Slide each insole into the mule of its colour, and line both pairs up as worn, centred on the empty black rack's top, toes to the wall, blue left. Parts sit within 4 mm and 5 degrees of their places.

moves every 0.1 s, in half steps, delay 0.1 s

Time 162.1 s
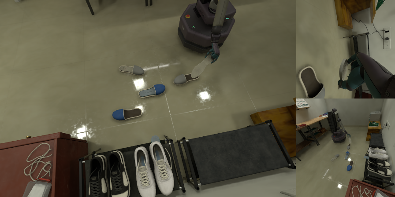C569 R626758442454581464560499420037t515511624i515581625m506545563r490543556l478542551e624633512

R520528504500512500500
R537556509500524498500
R554584514500534498500
R560598515500540500500
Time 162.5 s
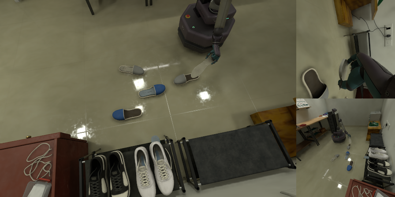C569 R630764442452582468554499416037t515511624i515581625m506545563r490543556l478542551e627635507

R556610515500538502500e569598389
R544614512500534502500
R527606509500528502500
R515590505498522500500
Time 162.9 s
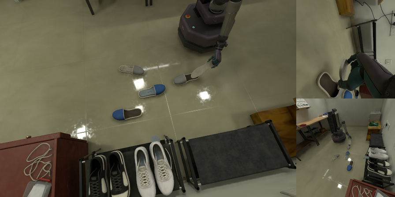C569 R639783445446582480534499406037t515511624i515581625m506545563r490543556l478542551e639650489

R508558503
hold
hold
R500500500500500500500
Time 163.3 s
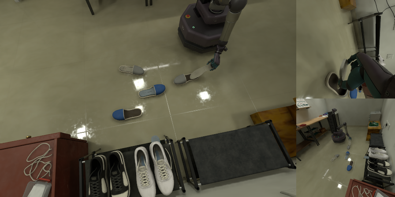C569 R640793446445582483527499404037t515511624i515581625m506545563r490543556l478542551e643662480

hold
hold
hold
hold
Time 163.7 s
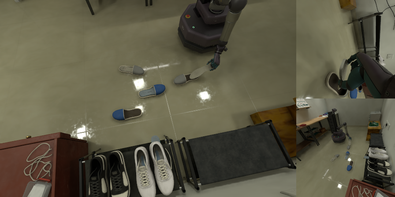C569 R640793446445582484527499404037t515511624i515581625m506545563r490543556l478542551e643663480

hold
R484526489500502500500
R469554482500504500500
R461576481e475576469
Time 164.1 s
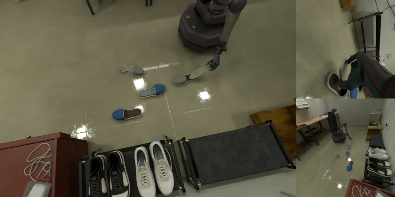C569 R639795445444582484526499403037t515511624i515581625m506545563r490543556l478542551e643663480

R460578484500504500500e473578473
R450576487e466578477
R434574484e456572484
R418560481e447558492
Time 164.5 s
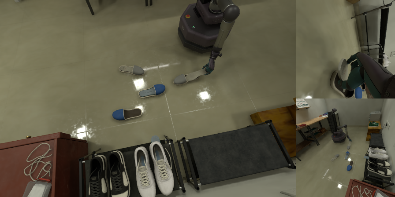C569 R631809442444582485524499403037t515511624i515581625m506545563r490543556l478542551e638676475

R408546479e439544501
R411530477
R416524480
R426518482
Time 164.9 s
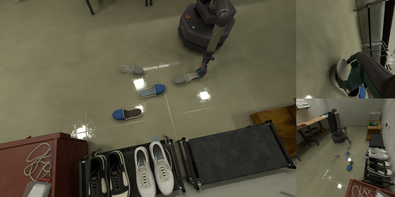C569 R616817438444582485524499403037t515511624i515581625m506545563r490543556l478542551e629685474

R437514486t500512500i501489499
R459506490t500504500i500496500
R480504496t502499500i500501500
Rt502497500i500503500
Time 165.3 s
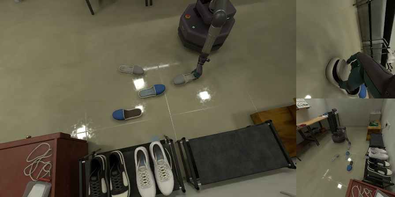C569 R607819436444582486524499403038t513510624i515581625m506545563r490543556l478542551e623687476

Rt502495500i500505500
Rt502494500i500506500m500499505r500498504l500498504
Rt503494500m500499506r500499504l500499503
Rt504494501m500500506r500498507l501498506
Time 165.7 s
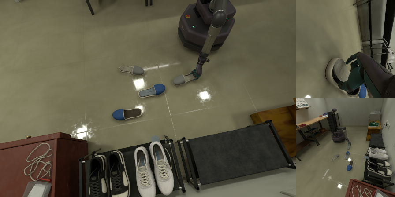C569 R606819435444582485524499403043t513508624i515587625m506544565r490542558l478541553e622687476

Rm500500506l500500503
Rt504495501i500499500m500500505r500500503l500500503
R499500504t505495500m500499504r500500502l500500502
R501484504r500500502
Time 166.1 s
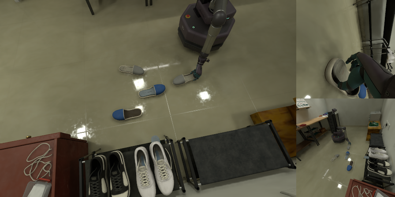C569 R606819435444581485524499403045t513506625i515588625m506544573r490541563l478540557e622687476

R505460505t505496500m500500501
R519428506t502499500r500500501l501500501e510432514
R535404507t498503500r500500501e523408520
R553394512l500499501e538398525
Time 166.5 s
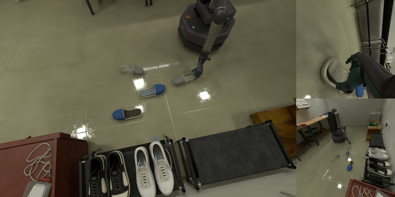C569 R608811436444582485524499403049t518502625i515588625m506544574r490540565l479540559e623682477

R560398515t498503500l500499501e548402527
R546430513
R523464506
hold
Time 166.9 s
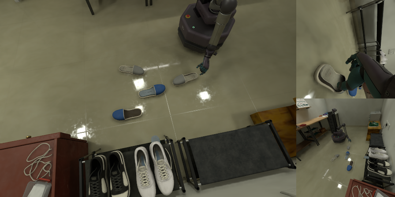C569 R616796438444582485524499403046t515505625i515588625m506544574r490540566l479539560e629665481

hold
hold
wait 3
R488536510500490502500t500488500i501513500
R475574516499482504500i501512500
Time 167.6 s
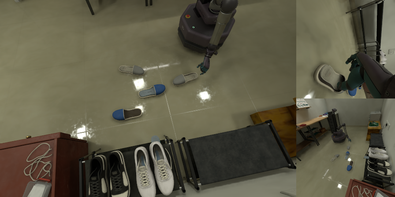C569 R617795438444582485524499403046t515505625i515588625m506544574r490540566l479539560e630664482

R469608515499484504500t500490499i500510499
R473610503498490502500e458612474
R482592499i500501500
R484564497
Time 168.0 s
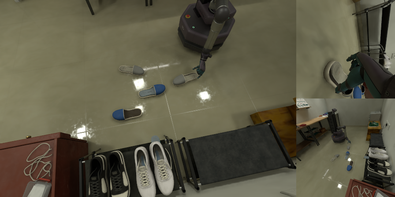C569 R612813440444580480532499405065t515493624i515601625m506544574r490540566l479539560e625679477

R492534497
hold
R498502500
hold
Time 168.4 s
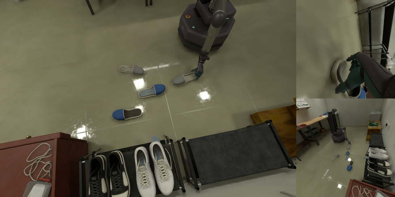C569 R611819439444580480533499405065t515492624i515601625m506544574r490540566l479539560e622688476

Rt500507500i500494500
Rt500513500i500488500
Rt500512500i500489500
Rt500511500i500489500
Rt500502500i500498500
